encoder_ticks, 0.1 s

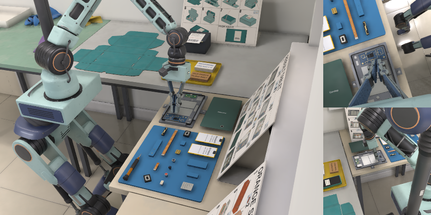R joints -67 45 -54 111 31 49 91, 439 137 817, -1 -23 -97, -100 4 0, 4. Torso joints 282. Base. Camera 889 -959 1642, -35 75 -57, 93 37 -8
1286,2559,1439,3311,2398,2602,3086,4,282,0,0,2048

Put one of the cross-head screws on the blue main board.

1277,2551,1441,3317,2379,2588,3056,5,282,0,0,2048
